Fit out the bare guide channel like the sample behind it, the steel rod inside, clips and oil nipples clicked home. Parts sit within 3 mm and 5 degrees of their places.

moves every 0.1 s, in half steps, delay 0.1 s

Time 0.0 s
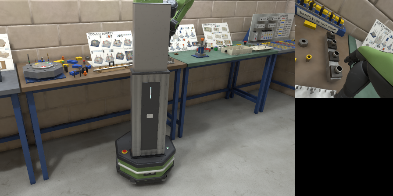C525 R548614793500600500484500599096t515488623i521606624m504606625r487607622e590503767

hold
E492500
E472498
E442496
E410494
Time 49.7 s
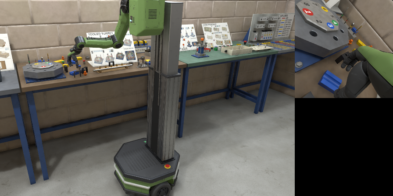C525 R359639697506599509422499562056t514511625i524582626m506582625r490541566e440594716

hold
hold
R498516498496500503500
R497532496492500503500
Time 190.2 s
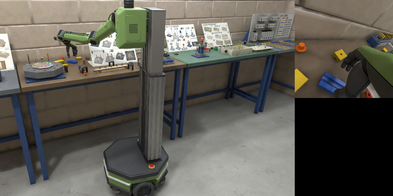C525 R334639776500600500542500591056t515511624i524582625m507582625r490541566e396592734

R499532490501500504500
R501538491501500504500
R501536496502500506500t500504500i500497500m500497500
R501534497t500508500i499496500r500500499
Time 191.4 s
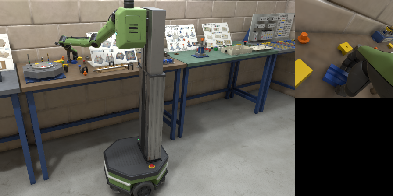C525 R334650774496600502542500591038t515520625i524572625m507572625r490540566e398597732

R500500500t502521495i499492498m499491497r500500497
Rt503530491i499488496m499487495
R500498500t502527492i498487497r500500497
R500484500t502528492i498485497m500486496r500500497
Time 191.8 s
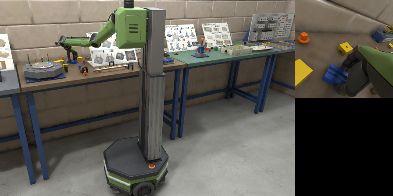C525 R334650774496600502542500591035t516522624i524572625m506572625r490541564e398597732

R499470498502500499500
R499458498r500500497
R501450497501500497500
R500438500501500497500t502528491i499486496r500501497
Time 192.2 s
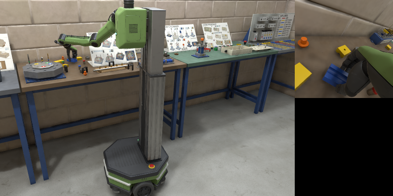C525 R334645774496600503543499590034t515522624i523571625m507571625r490541560e398596733

R499432496501498497500
R489428476502486499500
R481428454503470501500r500501498
R478442433505454502500
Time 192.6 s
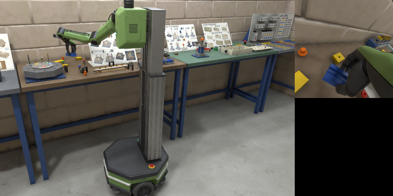C525 R333631772497600504539497592034t515522624i524571625m507572625r490542558e398593735

R480460420507446502500
R487474409506442500500
R492478401506440500500
R498482394504440499500
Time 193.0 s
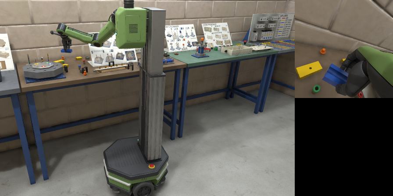C525 R329621756494600508502493600034t515522624i524571625m507572625r490542556e402597736

R503484389504440499500
R508488385501442497500
R512492385499446496500
R516496390496452495500
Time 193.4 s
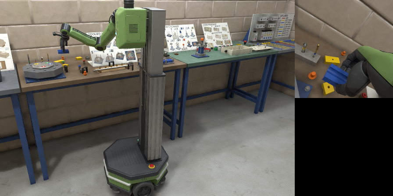C525 R330618733492599507458490590034t515522624i524571625m507572625r490542556e407605732

R518504400496458495500
R516512424495470493500
R510516452495482493500
R504512475496492495500
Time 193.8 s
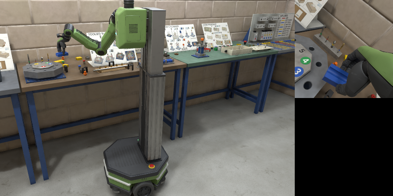C525 R334618713494600503432494573034t515522624i524571625m507572625r490542556e409612724

hold
hold
hold
B500500498
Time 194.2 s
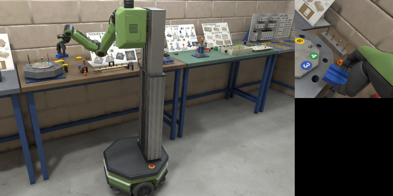C525 R335620710496600501430496571034t515522624i524571625m507572625r490542556e409613722

B500500492
B500500489
B500500492
B497500497
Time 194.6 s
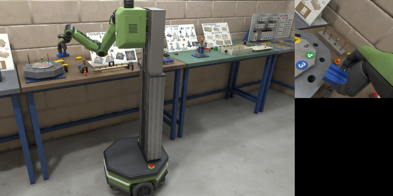C525 R336620713496600501431496573034t515522624i524571625m507572625r490542556e410613723

B490500498
B483500496
B476500495
B469500493
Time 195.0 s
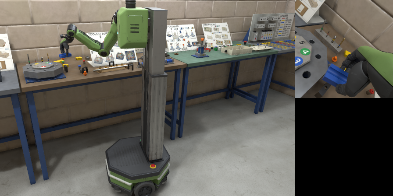C525 R341620716496600502432496573034t515522624i524571625m507572625r490542556e415613725

B463500491
B457500489
B452500488
B447501486
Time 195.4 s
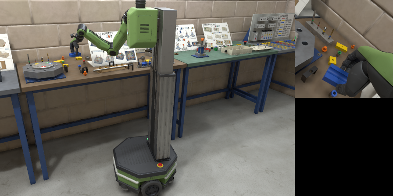C525 R359620724496600502434496575034t515522624i524571625m507572625r490542556e432613731

B442501484
B437501485
B434501485
B432501483
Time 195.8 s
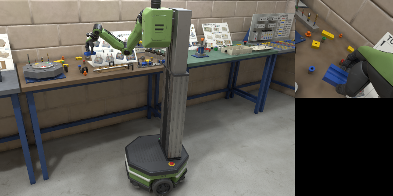C525 R388620736496600502438496578034t515522624i524571625m507572625r490542556e459613739

B430501482
B428501481
B427501481
B427501481
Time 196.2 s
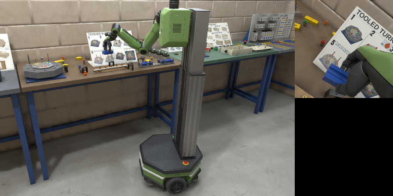C525 R423620748496600502442496582034t515522624i524571625m507572625r490542556e493613747

B428501481
B429501481
B431501482
B433501483
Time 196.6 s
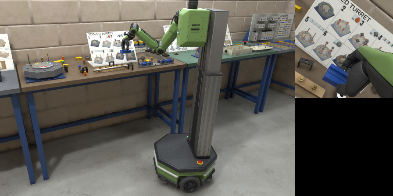C525 R459620758496600502447496585034t515522624i524571625m507572625r490542556e529613753

B437501484
B440501485
B445501486
B450501487
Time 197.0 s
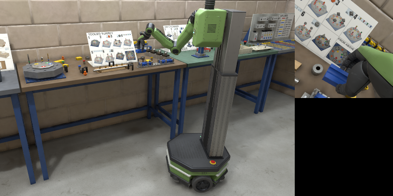C525 R490620766496600502451496587034t515522624i524571625m507572625r490542556e561613757

B456501489
B462501491
B468501493
B474501495
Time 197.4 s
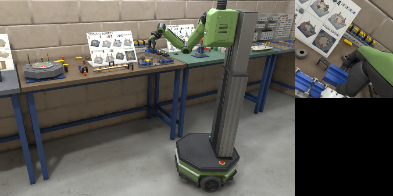C525 R512620770496600502454496589034t515522624i524571625m507572625r490542556e584613759

B481500497
B488500498
hold
hold
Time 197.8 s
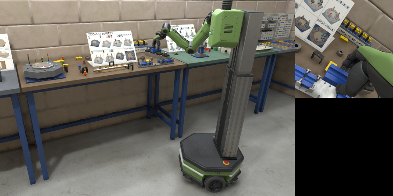C525 R520620771496600502455496589034t515522624i524571625m507572625r490542556e594613760

hold
hold
hold
hold
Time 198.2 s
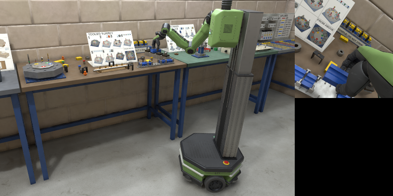C525 R520620771497600502455496589034t515522624i524571625m507572625r490542556e594613760

hold
hold
R494514499501496504500
R492530499502494509500
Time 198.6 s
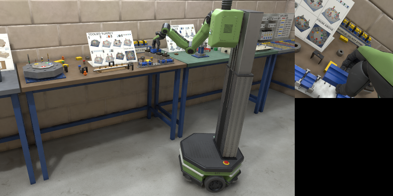C525 R520620771496600503455496589034t515522624i524571625m507572625r490542556e594613760

R493556498498496507500
R496572498494498502500
R500564497495502496500
R503546498495502494500
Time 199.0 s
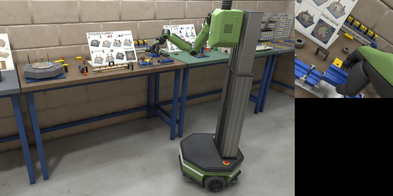C525 R519633771493600500453496588034t515522624i524571625m507572625r490542556e600616759

R503524498496502495500
hold
hold
hold
hold
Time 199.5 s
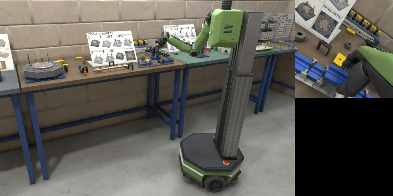C525 R519637771496600498454500589034t515522624i524571625m507572625r490542556e601618757

hold
R499498498
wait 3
R501502502
R502506503500500497500
R502508503
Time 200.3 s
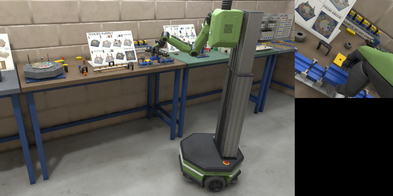C525 R519638771496600498454500589034t515522624i524571625m507572625r490542556e601618757

R503508500
R503508500
hold
R500504500
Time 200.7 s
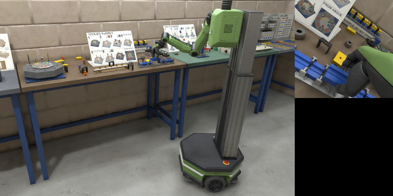C525 R520639771497600498454500589034t515522624i524571625m507572625r490542556e602618757

R500506500
R500506500
R500506500
hold
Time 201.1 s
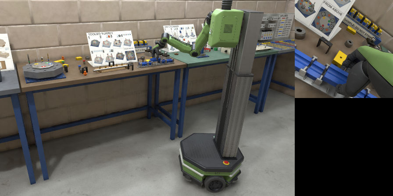C525 R520640771497600498454500589034t515522624i524571625m507572625r490542556e602618757

hold
hold
R500500500498502501500
R500498500498504501500
R499498498
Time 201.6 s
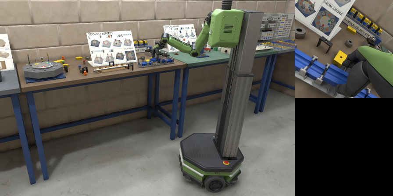C525 R520641771497600498454500589034t515522624i524571625m507571625r490542556e603618757

hold
R499502498
R499504498
R499504498t503527492m499485495r500501500
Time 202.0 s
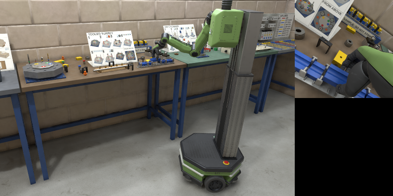C525 R519641771497600497455501589034t515522624i524571625m507572625r490542556e602618757

R500504500
hold
hold
hold
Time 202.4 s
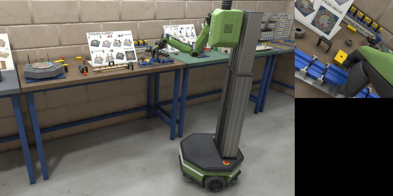C525 R520642771496600497455501589034t515522624i524571625m506571625r490543556e603618756

R500500500
R500506500
R501510502499502498500
R500510500
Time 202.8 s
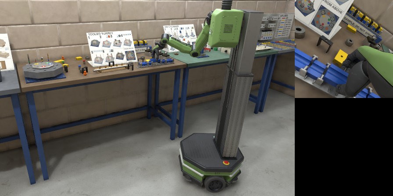C525 R520643771496600497455501589034t515522624i524571625m506571625r490543556e603619756

R498510501500500500500
R498510501
R500510500
R500510500500500500500
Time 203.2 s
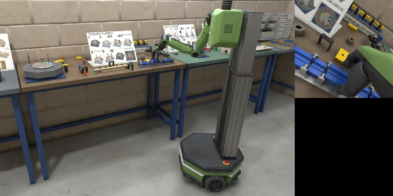C525 R519645771497600496455502589034t515522624i524571625m506571625r490543556e603619756

R500512500
R500510500
R498510501498502501500
R498510501
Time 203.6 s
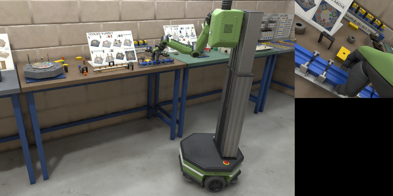C525 R520647771497600496455502589034t515522624i524571625m506571625r490543556e604619756

R500508500500500500500
hold
hold
R498502501
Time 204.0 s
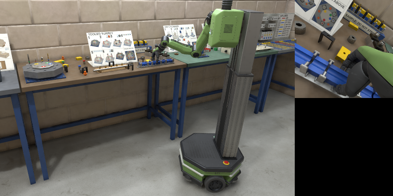C525 R519647771496600496455502589034t515521624i524570625m506570625r490543556e604619755

R497500500498500501500t502522495i499490498m500490497
Rt501508499i500497499m500497499
Rt500499500i500501500m500501500
R497500500500500500500t500499500i500502500m500502500
Rt500498499i500504500m500504500
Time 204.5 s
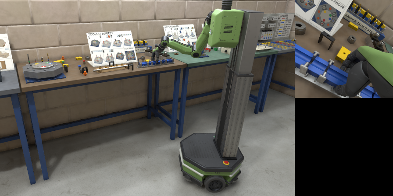C525 R519647771495600496455502589037t515519625i524571625m507571625r490543556e604620756

Rt500497499i500505500m500505500
Rt501497500m500505501r500498504
Rt501499500r500497506
R500496500t500497500i500505500m500505500r500497507
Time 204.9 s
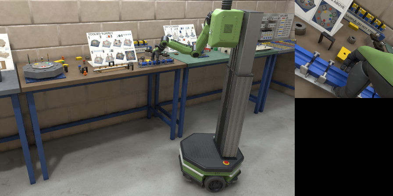C525 R519647771495600496455502589045t515516624i524576625m507576625r490543557e604619755

R502478499t500496500i500506500m500505500r500499506
R502460499503502500500
R500452500503502500500
R500458500r500500501
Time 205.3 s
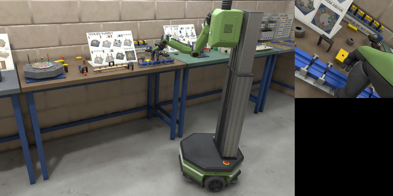C525 R519643771495600497455501590054t515512624i524582625m507582625r490540565e603619756

R500474500502500499500
hold
hold
hold
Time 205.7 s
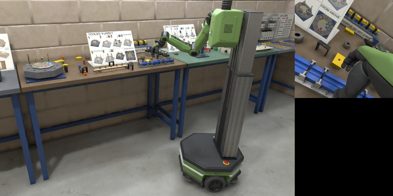C525 R519637771496600498456500590056t515511624i524582625m507582625r490540566e601617757

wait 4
B503500503
B512500512
B525501525
R493504498 B539501537
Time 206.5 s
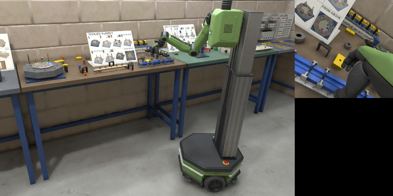C525 R517637770495600498455500589056t515511624i524582625m507582625r490540566e598617757

B549502546
R493502497 B557503553
B561503558
B563503558
